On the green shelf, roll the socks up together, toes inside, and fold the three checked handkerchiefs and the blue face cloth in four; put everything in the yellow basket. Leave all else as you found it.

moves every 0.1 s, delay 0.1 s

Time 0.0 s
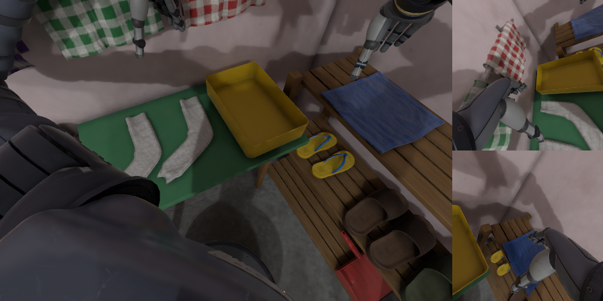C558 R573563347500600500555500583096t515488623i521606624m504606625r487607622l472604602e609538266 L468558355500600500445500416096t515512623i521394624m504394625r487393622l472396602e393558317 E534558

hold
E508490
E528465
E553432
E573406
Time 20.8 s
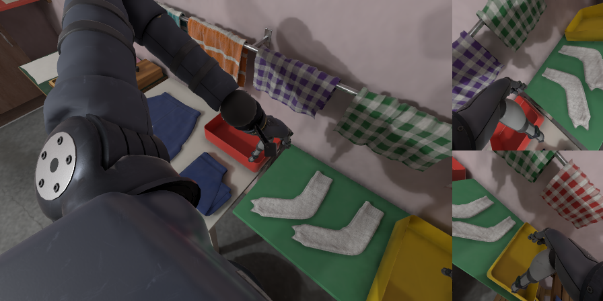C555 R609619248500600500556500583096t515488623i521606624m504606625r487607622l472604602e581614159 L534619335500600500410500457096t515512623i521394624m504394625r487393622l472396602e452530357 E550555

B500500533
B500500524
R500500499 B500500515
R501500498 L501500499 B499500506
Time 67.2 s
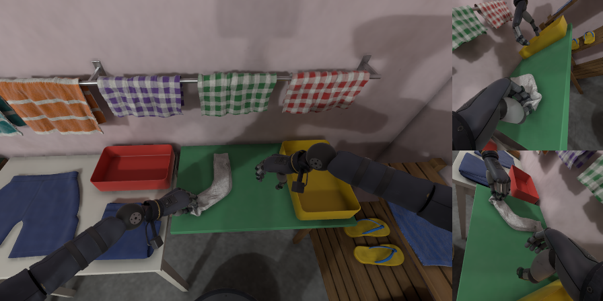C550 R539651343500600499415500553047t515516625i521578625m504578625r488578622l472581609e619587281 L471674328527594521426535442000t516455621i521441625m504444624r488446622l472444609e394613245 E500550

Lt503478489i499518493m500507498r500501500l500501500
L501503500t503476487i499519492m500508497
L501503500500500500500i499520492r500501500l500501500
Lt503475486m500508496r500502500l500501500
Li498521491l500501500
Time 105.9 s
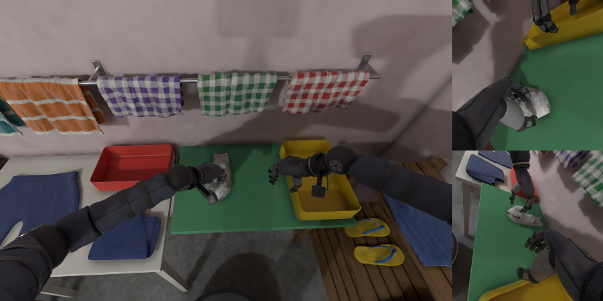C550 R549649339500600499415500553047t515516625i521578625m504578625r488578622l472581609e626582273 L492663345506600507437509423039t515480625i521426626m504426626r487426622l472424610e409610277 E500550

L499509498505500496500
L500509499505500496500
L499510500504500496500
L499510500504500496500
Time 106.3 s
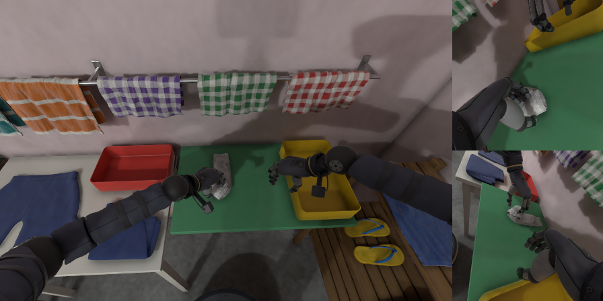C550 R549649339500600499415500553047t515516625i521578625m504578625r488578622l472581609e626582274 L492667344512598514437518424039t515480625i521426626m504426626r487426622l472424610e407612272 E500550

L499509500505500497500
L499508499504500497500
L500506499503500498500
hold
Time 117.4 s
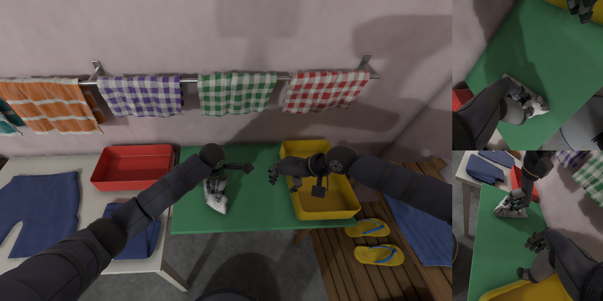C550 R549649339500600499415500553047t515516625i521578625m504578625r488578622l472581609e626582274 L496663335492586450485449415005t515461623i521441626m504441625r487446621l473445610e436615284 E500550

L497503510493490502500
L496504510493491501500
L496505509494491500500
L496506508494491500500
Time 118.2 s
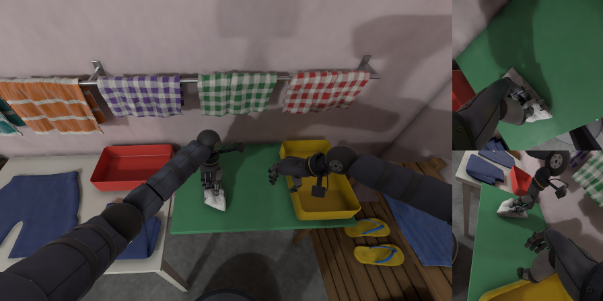C550 R549649339500600499415500553047t515516625i521578625m504578625r488578622l472581609e626582274 L493666342507574433508433426005t514461623i521442626m504441625r487446621l473445610e444611291 E500550

hold
hold
hold
L500500500503500500500
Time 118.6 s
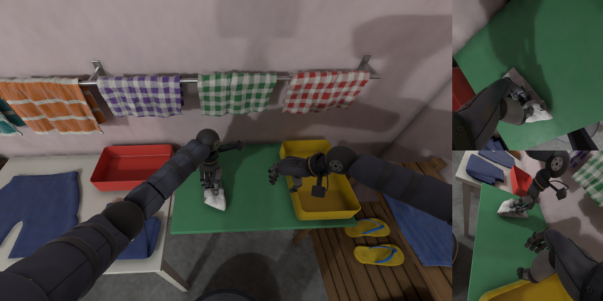C550 R549649339500600499415500553047t515516625i521578625m504578625r488578622l472581609e626582274 L493667342509573432510432428005t514461623i521442626m504441625r487446621l473445610e445610291 E500550

L500500501505499500500
L499500501507499501500t502488496i500509497m500504499r500499500l500499500
L498500502509499501500t501499500i500502499m501500500r500495500l499495500
L499500502510499501500t501506501i500498500m500498500r500492500l500495499
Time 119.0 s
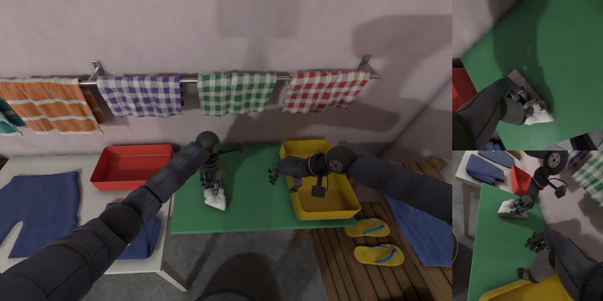C550 R549649339500600499415500553047t515516625i521578625m504578625r488578622l472581609e626582274 L493667343509579439511438422005t514461623i521442626m504441625r487446621l473444610e443612290 E500550

L499501502511499501500t501507501i500496500m500497500r500492500l500492500
L499500502511499502500t501509501i500494500m500495500r500493500l500493500
L499500501511499502500i500496500m500497500r500496500
L500499501512499501500t500505500i500496500m500496500r500496500l500495500
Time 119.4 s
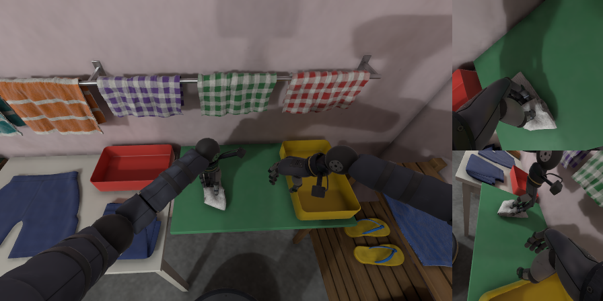C550 R549649339500600499415500553047t515516625i521578625m504578625r488578622l472581609e626582274 L493667345507588453514453413018t515470625i521437625m504437625r487436621l473435609e439615286 E500550

L499500502512499501500m500497500r500497500l500496500
L499500502513500502500t500503500i500496500m500496500r500496500l500495500e490503493
L500499501513500502500m500497500r500497500
L500499501513500502500t500504500i500495500m500496500r500495500l500496500
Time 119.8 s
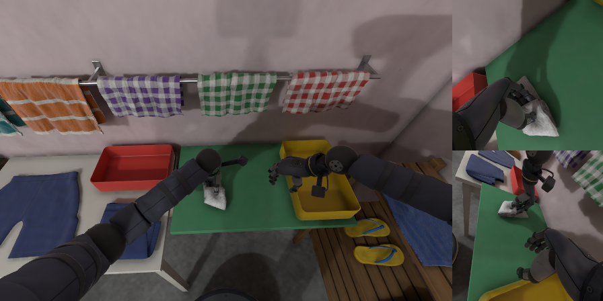C550 R549649339500600499415500553047t515516625i521578625m504578625r488578622l472581609e626582274 L492668346505596471515471406026t515474625i521433625m504433625r487432621l473430609e435617281 E500550

L500500501513500502500i500497500r500497500
L499500501513500502500t500505500i500495500m500495500r500495500l500495500
L500498502512500502500t500503500i500497500m500497500r500497500l500497500
L500497501511500502500t500504500i500496500m500496500r500496500l500496500
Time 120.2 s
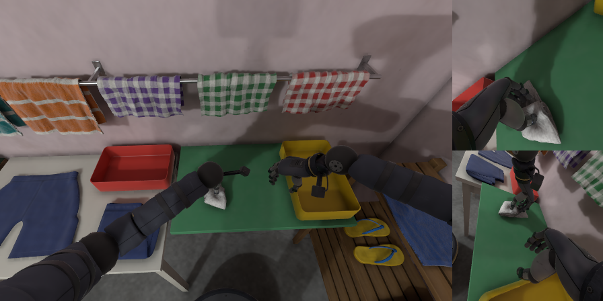C550 R549649339500600499415500553047t515516625i521578625m504578625r488578622l472581609e626582274 L492667348502600491516491402036t515478625i521428625m504428625r487427621l473425609e432619277 E500550

L499495500509500502500
L500493499506500501500
L500491499503500500500
L500491499502500500500
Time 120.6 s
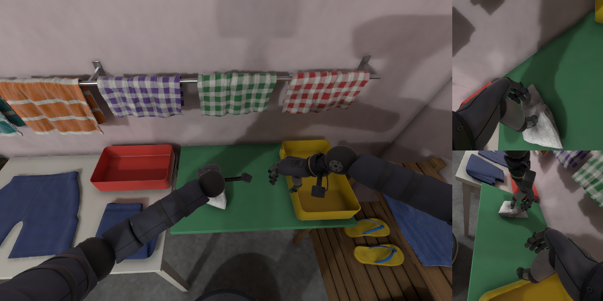C550 R549649339500600499415500553047t515516625i521578625m504578625r488578622l472581609e626582274 L492665348500600502516502401041t515481625i521425625m504425625r487424621l473422609e430621275 E500550

L500491500502500500500
L500490499502500500500
L500490499502500501500
L500492499502500501500
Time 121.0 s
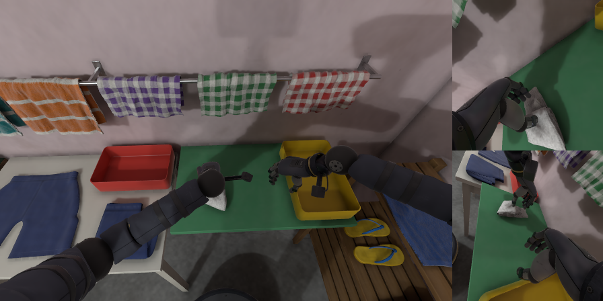C550 R549649339500600499415500553047t515516625i521578625m504578625r488578622l472581609e626582274 L492660348499600506516506401042t515481625i521425625m504425625r487424621l473422609e429621274 E500550

L500494499
hold
L500500500
hold
hold
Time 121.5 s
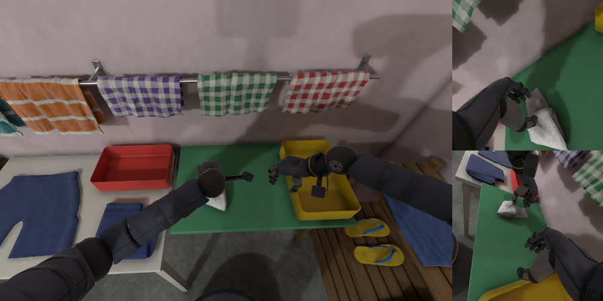C550 R549649339500600499415500553047t515516625i521578625m504578625r488578622l472581609e626582274 L492659348499600507516507402042t515481625i521425625m504425625r487424621l473422609e429620274 E500550

hold
L501500495500501500500t500501500m500499500l500499500
L501501490501503500500t500502500i500499500m500498500r500499500l500498500e493500497
L501502485501505500500
L501503481500506500500t500502500i500498500r500498500l500498500
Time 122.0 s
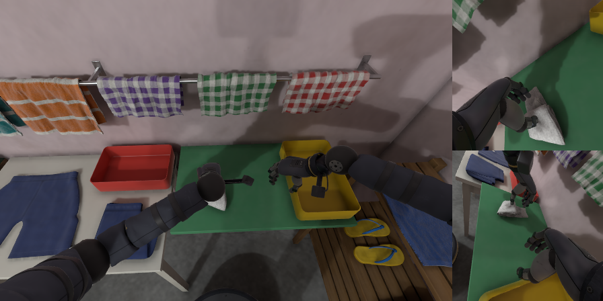C550 R549649339500600499415500553047t515516625i521578625m504578625r488578622l472581609e626582274 L492659345499600508513508401044t515482625i521424625m504424625r487424621l473421609e428621273 E500550

L502503479500507500500m500499500
L502504480501507500500t500502500i500498500m500499500r500498500
L502504483501506499500m500499500l500499500
L501505485501505500500
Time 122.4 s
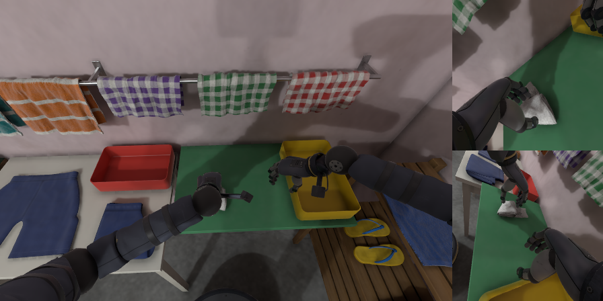C550 R549649339500600499415500553047t515516625i521578625m504578625r488578622l472581609e626582274 L493660336500600509503509400047t515484625i521422625m504422625r487422621l472420609e423622269 E500550

L501507490504503500500
L500508494506501500500
L500509497506500500500
L500509498506500500500
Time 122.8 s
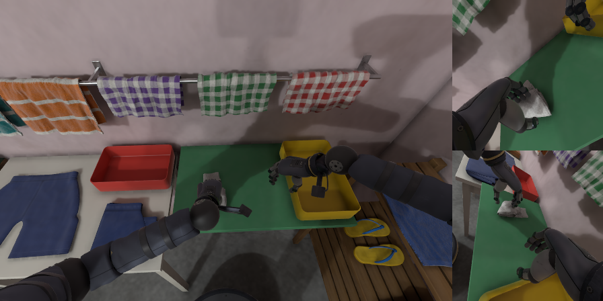C550 R549649339500600499415500553047t515516625i521578625m504578625r488578622l472581609e626582274 L494663333500599515499515401048t515485625i521422625m504422625r487421621l472419609e421623264 E500550

L500509499506500500500
L500510499506500500500
L500510499507500499500e498502495
L500509499507500499500
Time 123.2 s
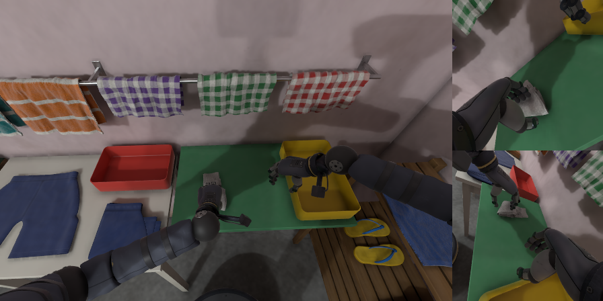C550 R549649339500600499415500553047t515516625i521578625m504578625r488578622l472581609e626582274 L494668332500597525499525403048t515485625i521422625m504422625r487421621l472419609e420624261 E500550

L499507500505500500500
L500506499503500500500
hold
hold
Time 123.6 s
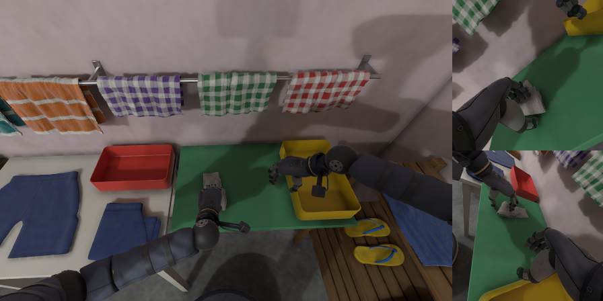C550 R549648339500600499415500553047t515516625i521578625m504578625r488578622l472581609e626582274 L494670332501595531499531405048t515485625i521422625m504422625r487421621l472419609e420624259 E500550

hold
hold
L500501500
Lm500499500
L500502500
hold
hold
Lm501500500
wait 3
Lm500501500
Lt501499500i500502500m499502500r500502500l500501500
L500502501501500500500t501496500m499501500r500506500l500506500
L500502502502500500500t501491499i500505500m500502500
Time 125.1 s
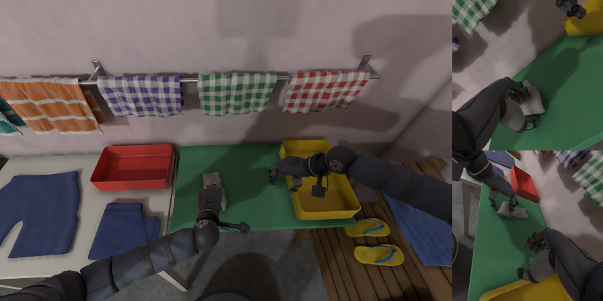C550 R549648339500600499415500553047t515516625i521578625m504578625r488578622l472581609e626582274 L494670333501595531499531405047t515484624i521422626m504422625r487422621l472420609e420624259 E500550

L500502502502500500500t501485498i500508499m500503499r500505500l500505500
L500501502502500500500t501484497i500509498m500505499r500503500l500503500
L499501502502500500500t500490498m500505499r500504500l500504500
L499501501502500500500t500496500i500504500m500504500r500505500l500505500
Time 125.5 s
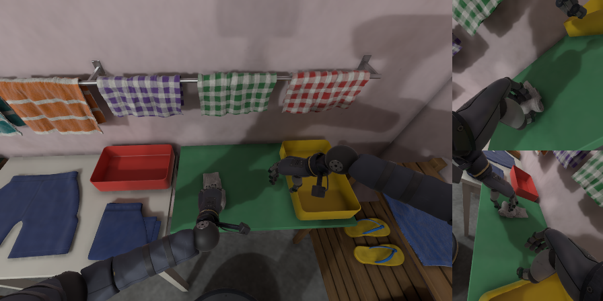C550 R549648339500600499415500553047t515516625i521578625m504578625r488578622l472581609e626582274 L494671333501594534499534406025t516469622i521431624m504426624r487428621l472426609e420625258 E500550

L500501501502500500500i500503500m500503500
L500501502502500501500t500499500m500503500r500504500l500503500
L500500502i500503500m500503500r500504500l500503500
L500500502t500499500m500503500l500503500
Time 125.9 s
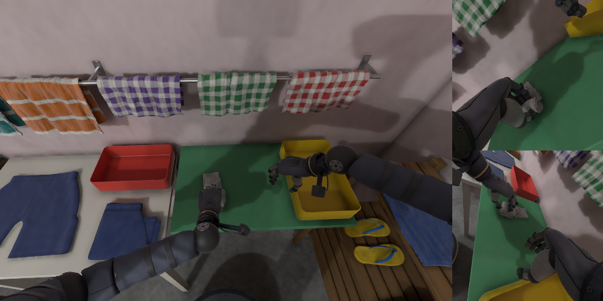C550 R549648339500600499415500553047t515516625i521578625m504578625r488578622l472581609e626582274 L494671334500593537499537407020t516467622i521433624m504430624r487433621l472431609e420625258 E500550

L500500502t500497500i500504500m500503500
L500500503499500500500t500495499i499504499m500503500r500502500l500502500
L500500503498500500500t500492498i499506499m500504500r500503500l500502500
L500500502497500500500t500492498m500504500l500503500
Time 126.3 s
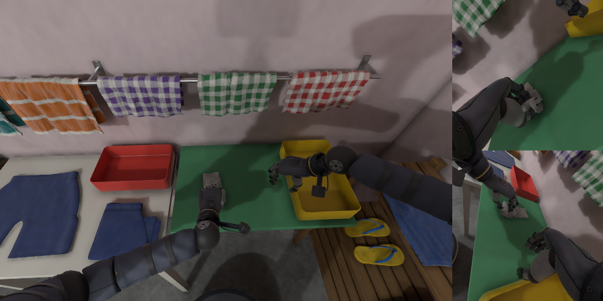C550 R549648339500600499415500553047t515516625i521578625m504578625r488578622l472581609e626582274 L494671335500593536499536407014t516464622i521437624m504433624r487436622l472434609e421625259 E500550

L499500502t500492498i500506499m500504500r500503500
L499501502498500500500t500493498i500506499m500504499r500503500l500503500
L500501501497500500500t500492497i500507498m500504499
L500500501496500500500t500491497i500507498m500504499r500503500l500503500
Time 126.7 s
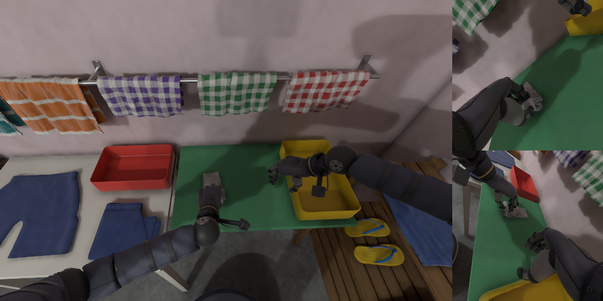C550 R549648339500600499415500553047t515516625i521578625m504578625r488578622l472581609e626582274 L493671336500594533499533406008t516460622i521439624m504437624r487439622l472437609e421624260 E500550

L500500501496500500500t501490497i500508498m500504499
L500500500496500500500t501490496
L500500500496500500500t501489496i500508498m500504499r501502500l500501500
L500500500496500500500i500509497l500501500
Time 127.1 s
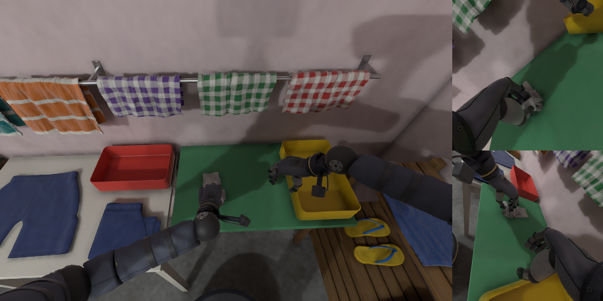C550 R549648339500600499415500553047t515516625i521578625m504578625r488578622l472581609e626582274 L494670336500596527499527404006t516460622i521440625m504438624r487441622l472440609e421624261 E500550

L500500500496500500500
L500501500496500500500t501488496i499509497m501504499r500502500l500501500
L500501500496500500500
L499500500496500500500l500501500
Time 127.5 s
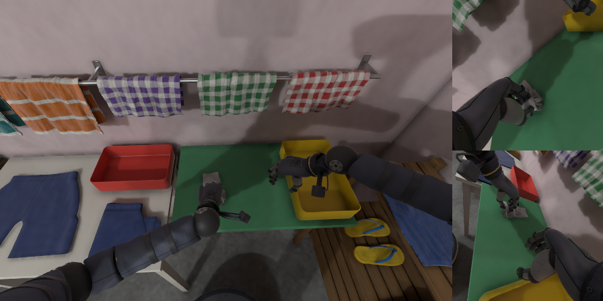C550 R549648339500600499415500553047t515516625i521578625m504578625r488578622l472581609e626582274 L494670336500598522499522402005t517460622i521440625m504439624r488442622l472441609e421624263 E500550

L499500500496500500500i500510497m500504499r500502499l500501500
L500500501497500500500t500487495
L500500501498500500500
Li499510497m500504499l500501500
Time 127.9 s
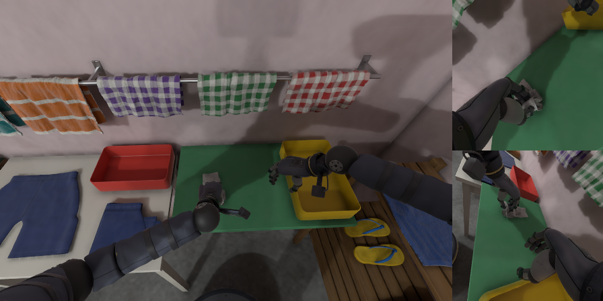C550 R549648339500600499415500553047t515516625i521578625m504578625r488578622l472581609e626582274 L494670336500599517499517401005t517460623i521440625m504440624r488443622l472442609e422623264 E500550

hold
hold
Lt501486495i499510497m500504499r500502500l500501500
hold
Li500511496m500505498
Lt501485494r500502500l500501500
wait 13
L500499501497499500500
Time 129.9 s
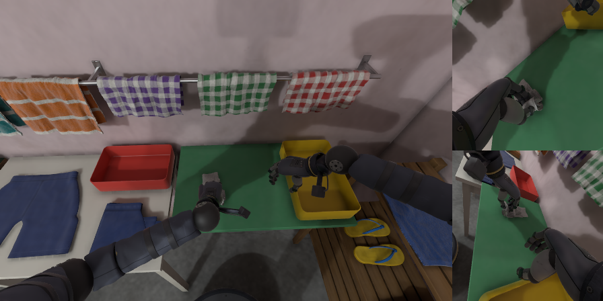C550 R549648339500600499415500553047t515516625i521578625m504578625r488578622l472581609e626582274 L494670336500599517499517401004t517460623i522441625m504441625r487445622l472444609e422623264 E500550

L499497503494498500500
L499495505491497500500e504495513
L499492506489497500500
L499491507489497500500
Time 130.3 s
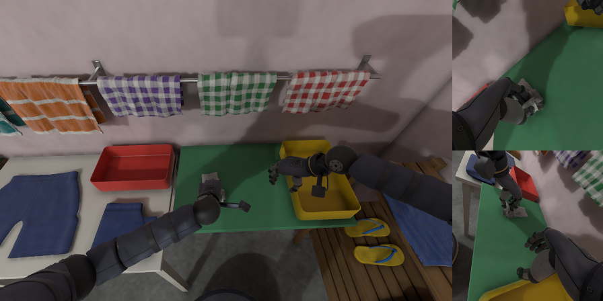C550 R549648339500600499415500553047t515516625i521578625m504578625r488578622l472581609e626582274 L493669336500600508501508400004t517460623i522441625m504441624r487446622l472444609e423622267 E500550

L499491507489497500500
L499492508489497500500
L499493508489498499500
L498494509489498499500
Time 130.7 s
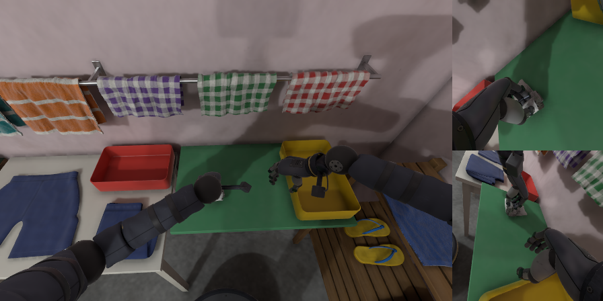C550 R549649339500600499415500553047t515516625i521578625m504578625r488578622l472581609e626582274 L493665339500600491506491401004t517461623i522441625m504442624r487446622l472444609e426620274 E500550

L498495510489498499500
L498495511490498499500
L498496510490498499500
L498496510490498499500
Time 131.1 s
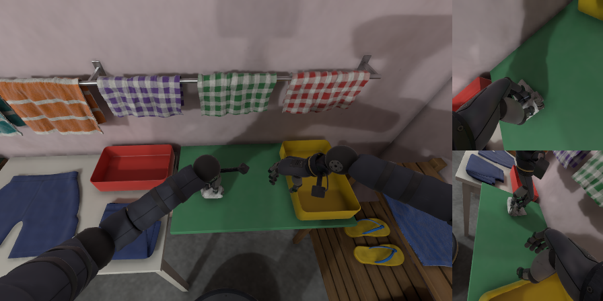C550 R549649339500600499415500553047t515516625i521578625m504578625r488578622l472581609e626582274 L492663343503597475509475404004t517461623i522441625m504442624r487446622l472444609e430617280 E500550

L497496510491497500500
L498497508493498500500
L498498506495499500500
L499498503497500500500
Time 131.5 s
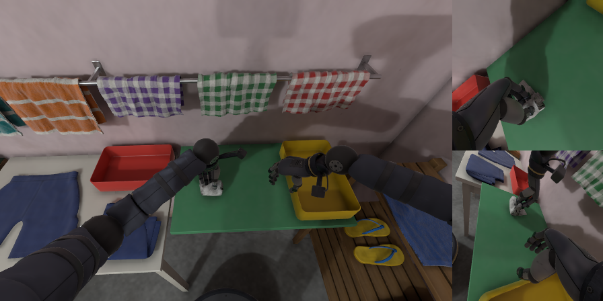C550 R549649339500600499415500553047t515516625i521578625m504578625r488578622l472581609e626582273 L491661346505592462512462408004t517461623i522441625m504442624r487446622l472444609e434614285 E500550

hold
hold
hold
L499501502498499499500
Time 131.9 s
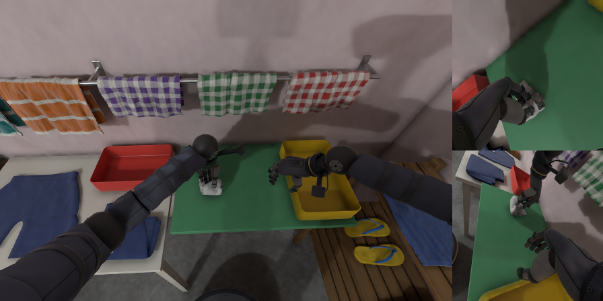C550 R549649339500600499415500553047t515516625i521578625m504578625r488578622l472581609e626582274 L491661347505591459512459410004t517461623i522441625m504442624r487446622l472444609e435614286 E500550

L499502505496498499500
L498502508494497499500
L497502510493496499500
L497502510493496499500
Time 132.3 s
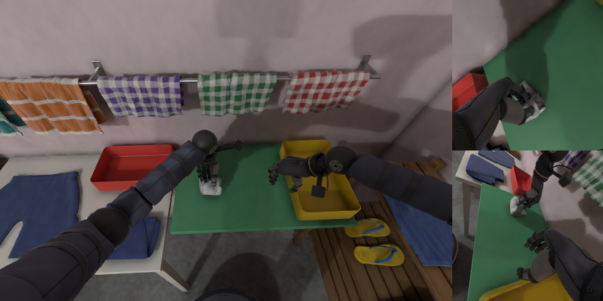C550 R549649339500600499415500553047t515516625i521578625m504578625r488578622l472581609e626582274 L490661349508588453514452413004t517461623i522441625m504442624r487446622l472444609e437612288 E500550

L498503510493496499500
L498504509494497499500i499510497
L498505508496498499500
L497506507497498499500
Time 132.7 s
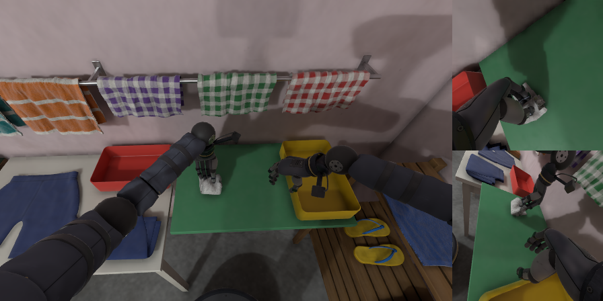C550 R549649339500600499415500553047t515516625i521578625m504578625r488578622l472581609e626582274 L489663353512583445518444419004t517460623i522442625m504442624r487446622l472444609e441609293 E500550

L497506507497499499500
L498505506498499499500t501484494
L499504504499499500500
L499502502499499500500
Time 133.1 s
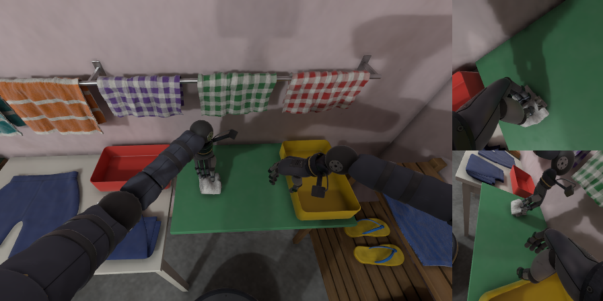C550 R549649339500600499415500553047t515516625i521578625m504578625r488578622l472581609e626582274 L489665356514580442518440422004t516460623i522442625m504442624r487446622l472444609e444606295 E500550

Li499511497m501505499r500501500l500501500
hold
Li499512496
Lm500505498r500501500l500501500
L500500500502500501500t500485494i499511496
